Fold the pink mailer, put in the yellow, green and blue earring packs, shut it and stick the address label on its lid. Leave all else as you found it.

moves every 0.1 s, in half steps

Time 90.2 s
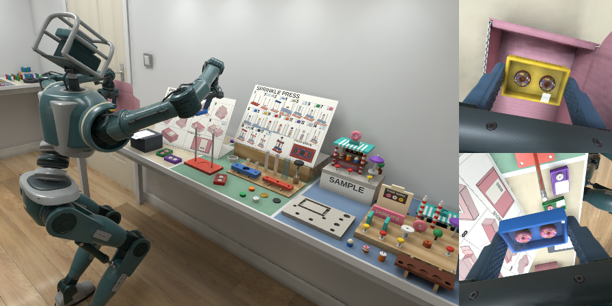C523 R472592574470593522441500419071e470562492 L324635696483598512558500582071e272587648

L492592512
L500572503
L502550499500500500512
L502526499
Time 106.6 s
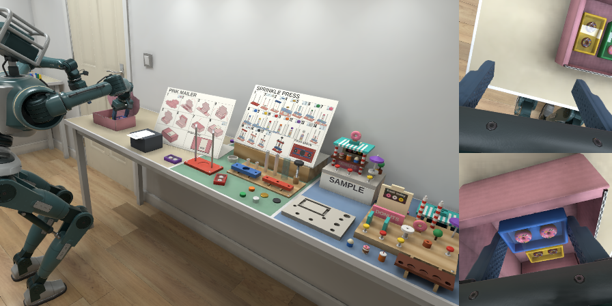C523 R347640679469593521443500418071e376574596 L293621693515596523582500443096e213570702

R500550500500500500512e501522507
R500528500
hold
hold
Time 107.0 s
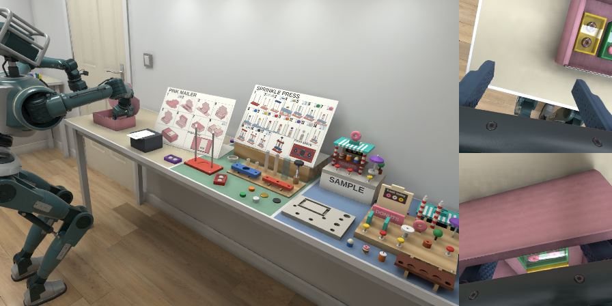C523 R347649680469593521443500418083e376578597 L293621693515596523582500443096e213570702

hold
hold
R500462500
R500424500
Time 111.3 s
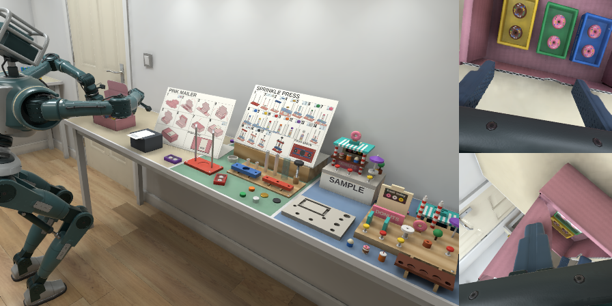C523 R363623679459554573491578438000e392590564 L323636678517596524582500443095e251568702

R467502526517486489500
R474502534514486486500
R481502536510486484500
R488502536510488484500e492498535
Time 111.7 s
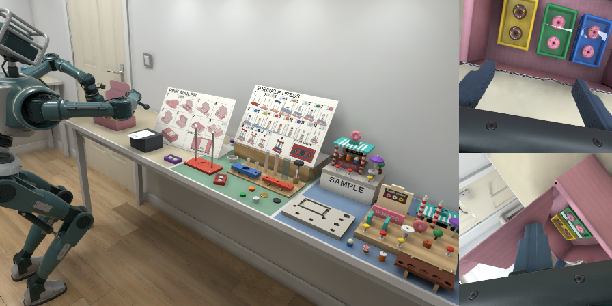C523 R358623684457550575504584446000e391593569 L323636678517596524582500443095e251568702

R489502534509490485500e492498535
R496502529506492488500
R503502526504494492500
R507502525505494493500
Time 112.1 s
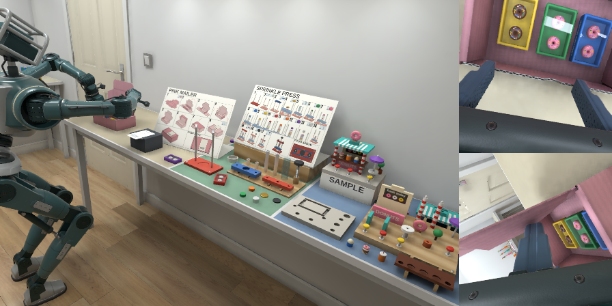C523 R357623690457550575515586451000e389593574 L323636678517595524582500443095e251568702

R505502519502496493500
R484502487489494480500
R462502453477490465510
R452502438471488451508
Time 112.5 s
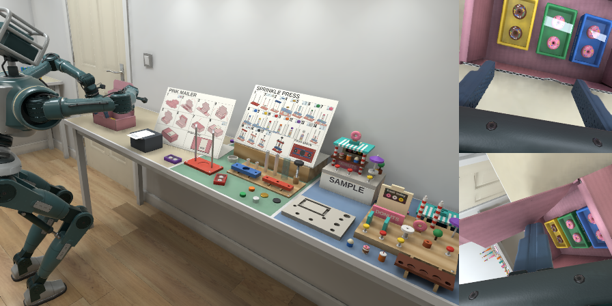C523 R354623688460558571527582449000e389585575 L323636678517595524582500443095e251568702

R454506440470488447514 L497522500495500504497
R469506458477492459500e474420513 L493488508490500500500
R482506478486494473517e477446513 L488454517485498497484
R484506487491494476500e480462516 L483448539476492489500
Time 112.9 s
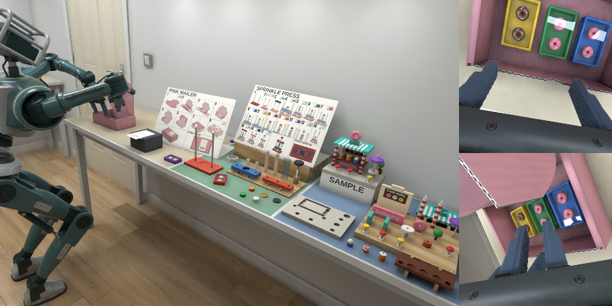C523 R346624677480581556556556439023e384568577 L322632680518597519583496444084e246568702

R481504487492496478513 L474474557466490484482
R484506490492496478500 L473494568461490480500
R485508491491496479515 L473498568461488480482e408544510
R487506493494496479500 L473496568461488480500e420542503
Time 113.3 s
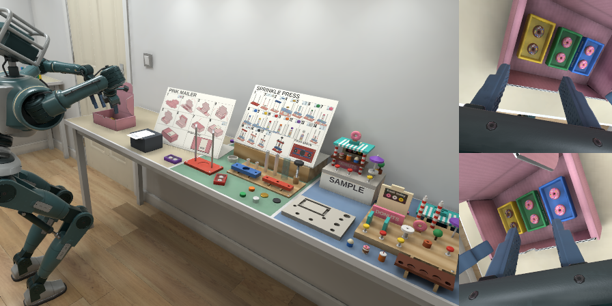C523 R343626674493586550566542438044e379561581 L316629693530595495585471456057e225576706

R485506494494496479516 L476494569461488480483e432540499
R484508493492494478500 L474494570461488480500e445536496
R485508491492494478518 L474494570462490482483
R487506493492496478500 L476494569464490481500
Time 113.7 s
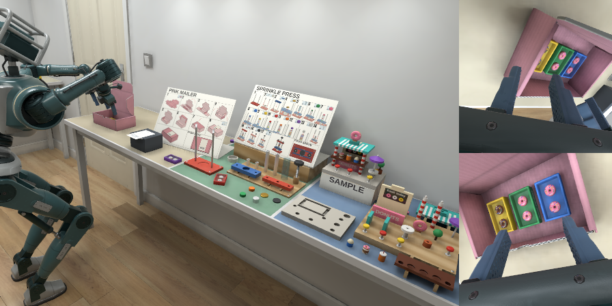C523 R340627673504588547574529439064e374556586 L310627707544586474582450473036e213584705

R485506494492496478519 L481494569464488481482
R484506493494496477500 L497492569464488478500
R484506493494496477519 L515490570464488475482
R484506493492494478500 L531492567466488474500
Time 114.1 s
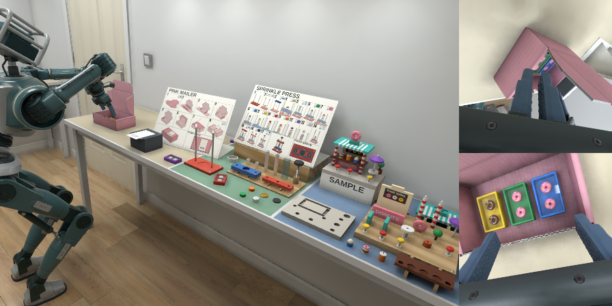C523 R336628671520589542580510441097e366551591 L308625724561565455572431499005e213591706

R484506493492494478500 L539492564470488476500
L527496540482492484500
R499502498499500496500 L511498514
hold
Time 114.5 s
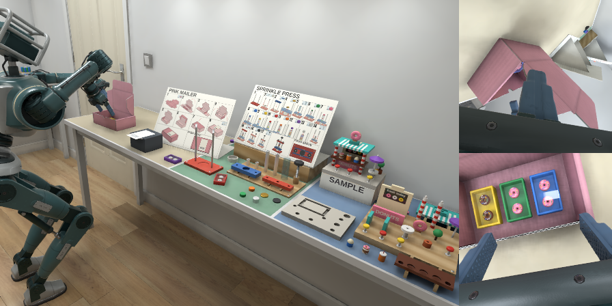C523 R334629670528587540582500442102e361549595 L313624733571550450563423514000e221595707

hold
R499520498 L514502489
R501540494 L531500475e507492502
R502548496 L539500469
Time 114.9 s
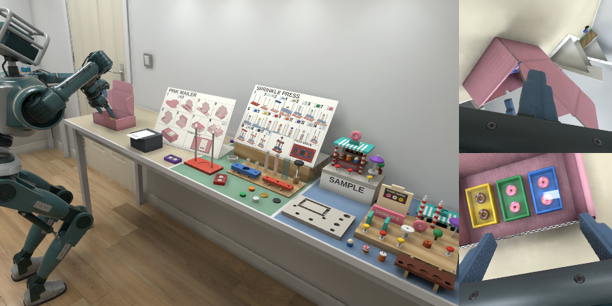C523 R334633669528587540582500442102e362550596 L317624730571550451563423513000e222594708

R503542503 L532500469
R500526503 L506502467
R501526502 L481504464
L473504463498498501500
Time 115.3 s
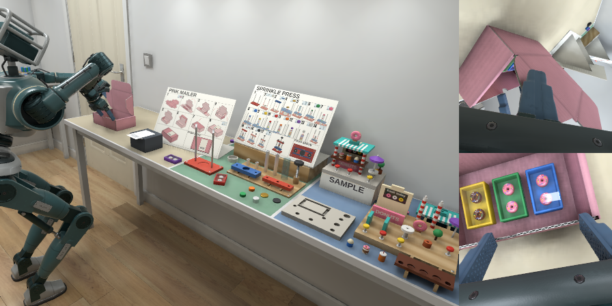C523 R335636669529586542582501442102e362552597 L319624722571550451563423513000e219594707

L479502461
L490502462500500500500
L498502463503498497500
L509502464509494495500
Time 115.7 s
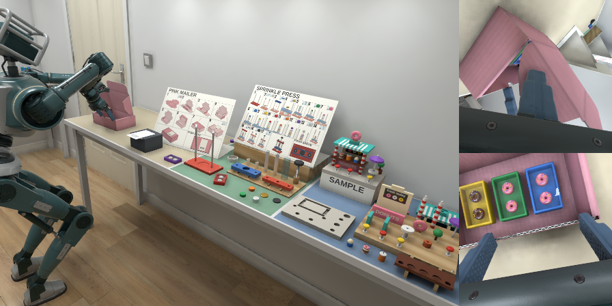C523 R335636669529586541582501442102e362552597 L316624714573550453562423514000e211594705

L518502468512490493500
L526502471515488493500
L532502476517486492500
L537502485518486491500
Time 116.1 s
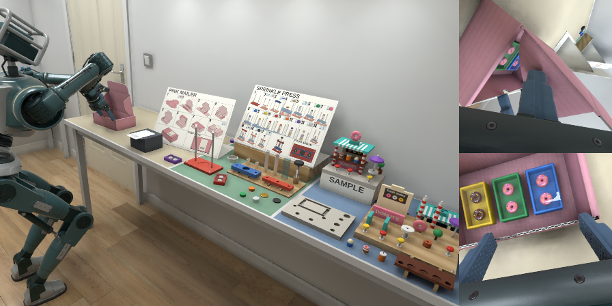C523 R335636669529586542582501442102e362552597 L321624708580550467556418510000e207593704

L537502495518486493500e510486502
L537502498516488495500e517484505
L534504501515490496500e517484505
L528504506513492497500
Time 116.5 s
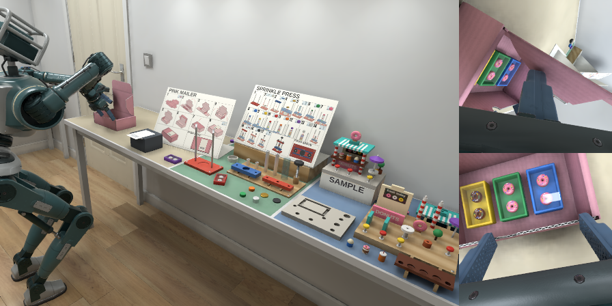C523 R335636669529586541581500442102e361552598 L328624707585550481551414504000e208590704

L524502511512494498500
L523502515507498499500
L517502512506500501500
L494504487503490507500
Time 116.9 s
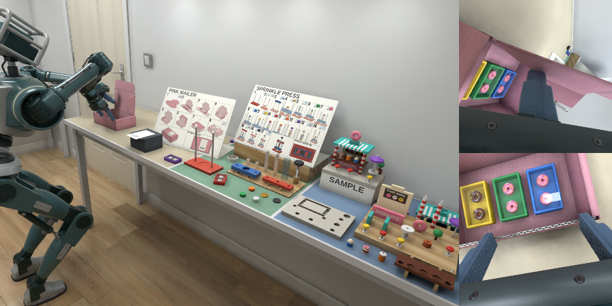C523 R335636670530586541581500442102e361552598 L331624709585550486551414500000e212589705

L473504460503480516510
L464498449501474520507
L466492455500468523500e488468492
L467488460499466524500e502480496
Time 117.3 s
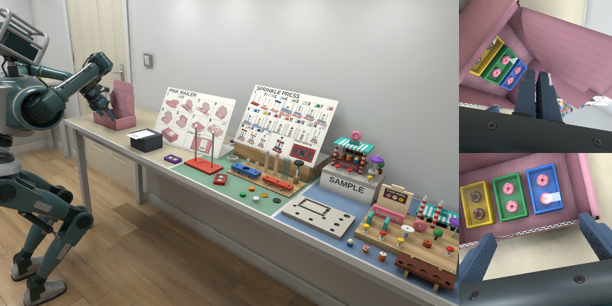C523 R335636670530586541581500442102e361552598 L326623700580560499560420507004e208580703

L478468476496464524514e517468499
L496430501495460525500
L509400518494458528527
L515390524491460528500
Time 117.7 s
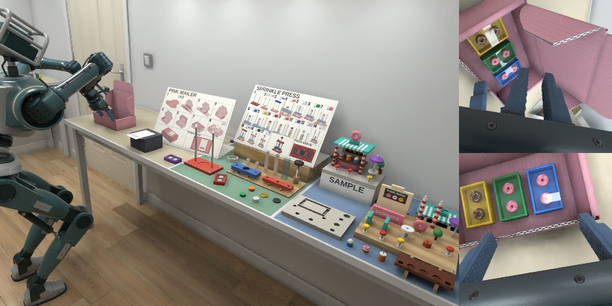C523 R335636670530586541581500442102e361552598 L323609697562575521569434531023e216569702

L517396530490462526523
L524414542489462524500e578430475
L536432553486462524520e585442472
L544448564485462523500e598458472
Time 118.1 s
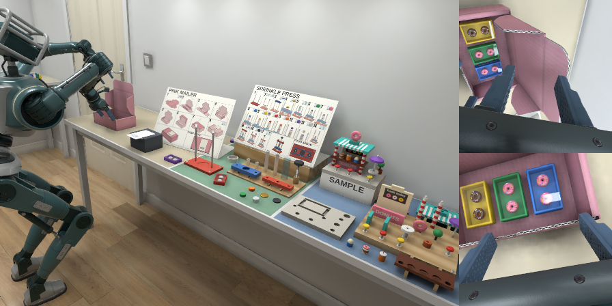C523 R335636670530586541581500442102e361552598 L328589706540587528567451556054e233554698

L545458569485464520520e603472471
L542466564487468516500
L538468557489470514500
L526480538493480511500
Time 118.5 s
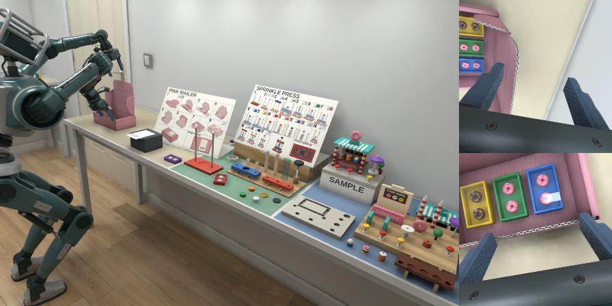C523 R335636670530586541581500442102e361551598 L336580719520595525556468576074e255550691

L512494518498492504500
hold
hold
hold
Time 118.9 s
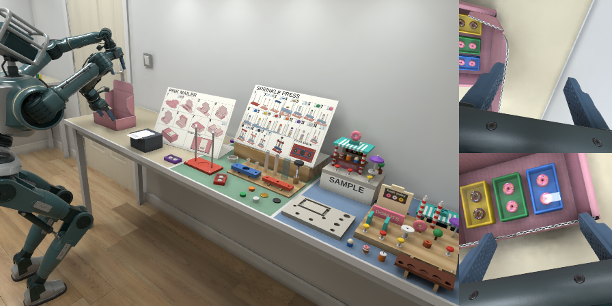C523 R335636670530586541581500442102e361552598 L337579721517595525554469578074e259550689

hold
L502504506
L503504507
hold
hold
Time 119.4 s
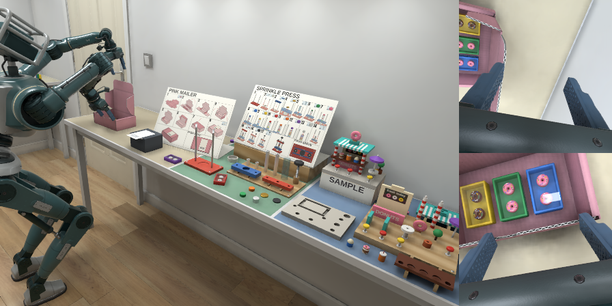C523 R335636670530586541581500442102e361551598 L338580722517595525554469578074e260550689

hold
L510526510
L515546516500502500500
L511546514
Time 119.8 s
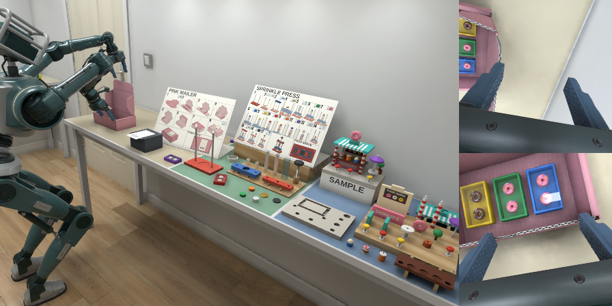C523 R335636670529586541581500442102e361551598 L339586723517595525555469578074e260553690

L504530505
L495516491
L489516483
L484522477
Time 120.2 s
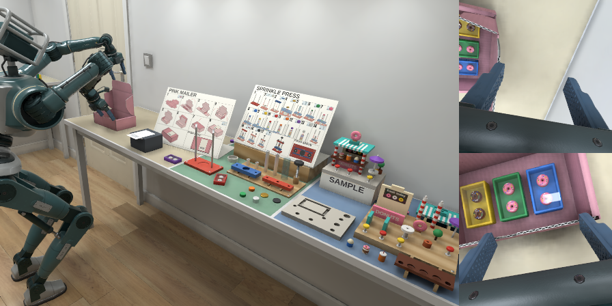C523 R335636670530586541581500442102e361552598 L337587720518595525554469578074e257553692

L481528474
L483536475
L486544480
L493552488500500503500
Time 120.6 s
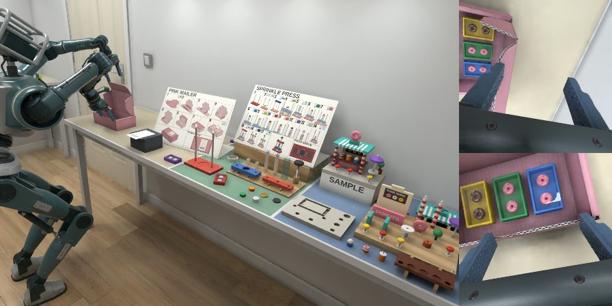C523 R335636669530586542581500442102e361552598 L333590714518595524555470578074e251552694

L497556493498500504500
L499548496497500503500
R500526500495498504500 L499540496495500504500
L500538500494498505500
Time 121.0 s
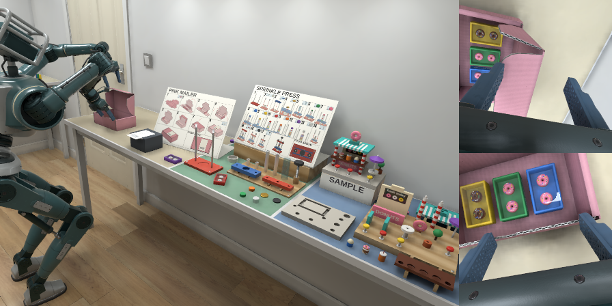C523 R335636669530586541581500442102e361552598 L331599712514597521556475579074e250555696

L503536503494498505504e505508503
L505532503494500502500e504506502
L505526503494500502500
L507526505495500504500
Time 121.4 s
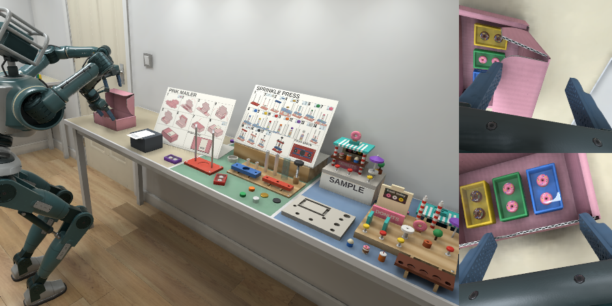C523 R335636669530586541581500442102e361552598 L332604712512598516556480580079e251557697

L507528505494500505490
L505526503
L503522500496500501474
L500514497
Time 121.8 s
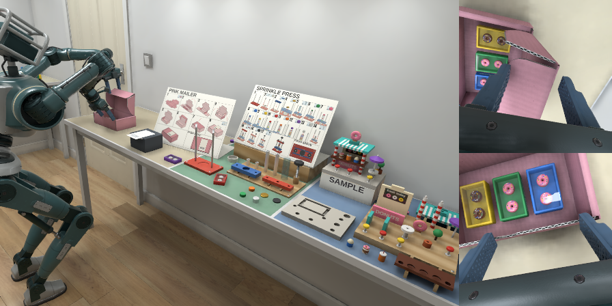C523 R335636669530586541581500442102e361552598 L331608712509599513557484581056e253559697

L498506494503500497479
L494502489506500495500
L490502488506500495500
L494502492
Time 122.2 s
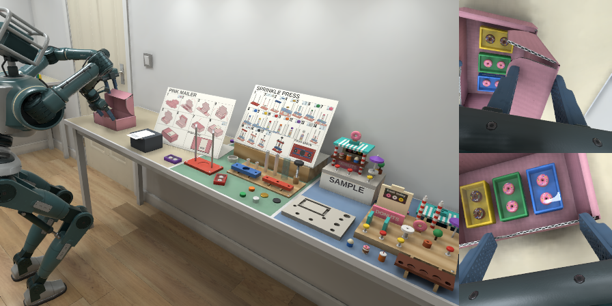C523 R335636669530586541581500442102e361552598 L330608709512598516557480580040e249559698

hold
hold
L490510488505500496496
L480516472511500494500
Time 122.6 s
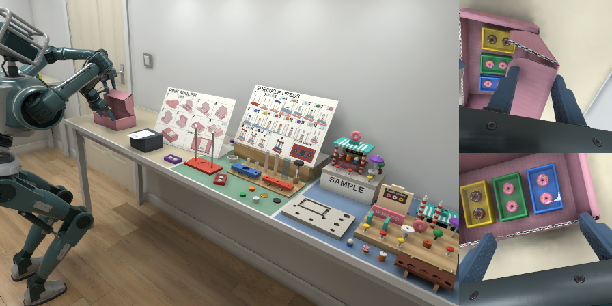C523 R335636669529586541581500442102e361552598 L329608708513598518556478580040e247558698

L476524468
L477534472
L479542474
L479548474498498501503
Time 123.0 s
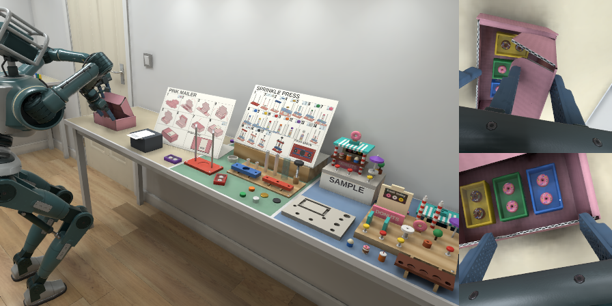C523 R335636669530586541581500442102e361552598 L323614700515596522556473579038e242558699

L482552478
L486552483
L489554486e498508504
L492550491498500501506
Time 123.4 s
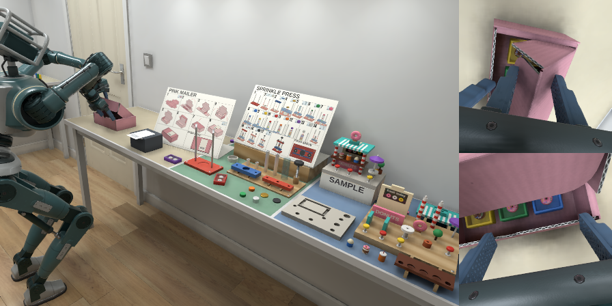C523 R335636669530586541581500442102e361552598 L320623695515596522555474579046e240560700

L495546497
R500524500 L496540498498500501504
R497512497 L497538500
R496500495 L497532500498500501505
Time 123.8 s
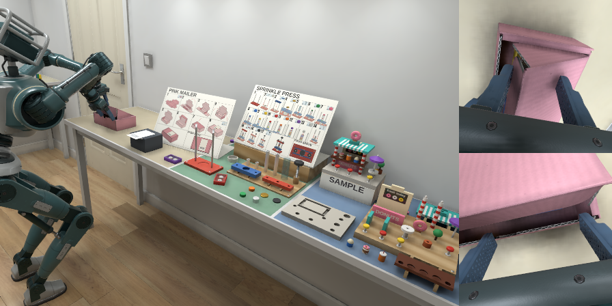C523 R334636669529587541582500442102e361551597 L319630694515596522556474579058e240562701

R495490491 L495528497
R500484484e502484483 L494520492498498501517
R519486469497500503500 L487516484494500505500
R541492459495500504500 L485512481491500508514
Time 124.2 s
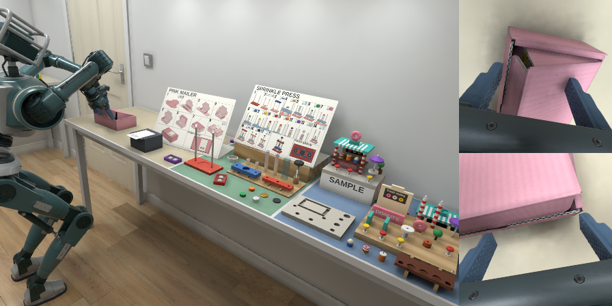C523 R337633664527588539582500442102e363549593 L318632692514597520556476579082e240563702

R567494456488500510500 L485516481489500509500
R586492456477500516500 L487522484489500509500
R598490459472500520500 L494526489
R595490462472500520500 L497528493
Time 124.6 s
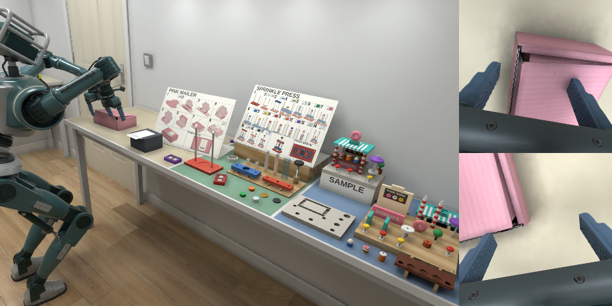C523 R356631655516596524582501442102e375553579 L316636690511598515556481580083e240565702

R559494478482500512500 L497526497
R518498493 L499522498
R500500500 L499516498
L499512498
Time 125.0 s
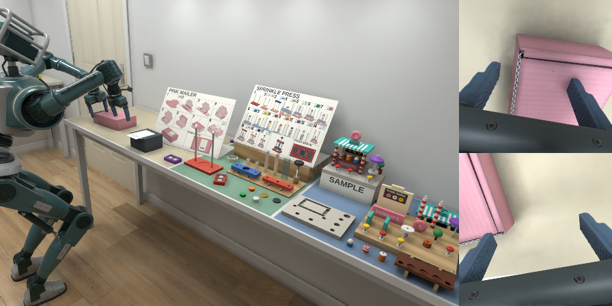C523 R360630653512597519582501443102e379556575 L316639689511598515556481580083e241566703

hold
hold
hold
R514478460504524515490e513494446 L498480507490500498492
R528458420510548531479e526498386 L497450518481500492481
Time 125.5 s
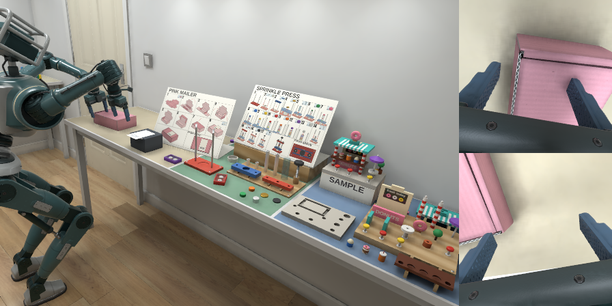C523 R362628650510598519578504437098e380555571 L315637690512598513556482581079e239566703

R535454400515556537500e528514354 L499442524479500486500
R536464399517556537481e521532344 L498458530476502483483
R540480400525558534500 L499470534475502482500
R540494400530560530486 L499474534475500482485
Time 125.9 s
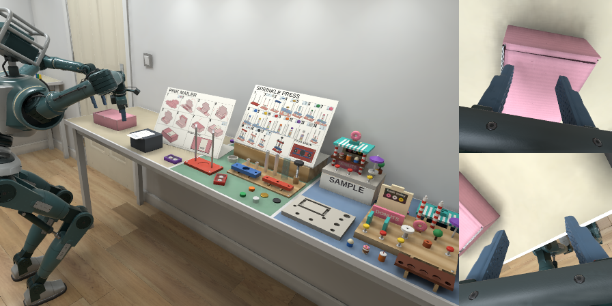C523 R370620629494594533540532414070e385562537 L315627696524597496555490583053e228570704

R542506402531558526500 L500476531475500482500
R541512408533556522486 L500476531478500482485
R539512412533554522500 L497476531478500482500
R539512414533552522500 L498476530478500482500
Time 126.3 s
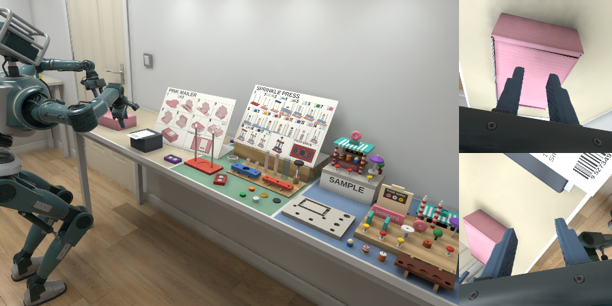C523 R379622608496582558495557418047e376590503 L314622703537591480554497584029e220575705

R542512409532554520489e390634406 L499482524484500487500e486508499
R547512400533558522500e370622425
R539510417527546517500 L500498500499500498500
R520506461513522507500
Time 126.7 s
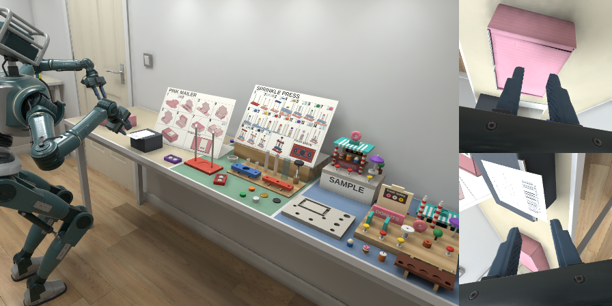C523 R387624591509567573460570441036e351616486 L314619706542587473554500584029e218576705

hold
hold
L500500500
hold
hold
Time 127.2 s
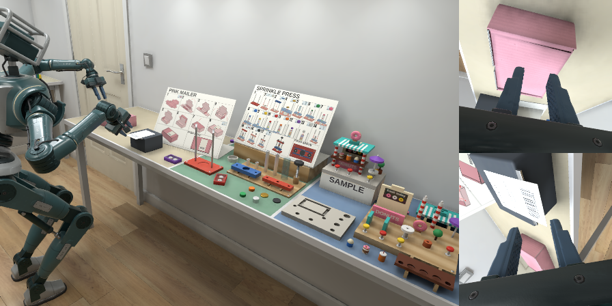C523 R389624589512565575456571445036e350617486 L314620706542586473554500584029e218576705

L500500497
L499498496
hold
L500500500
hold
R501502502
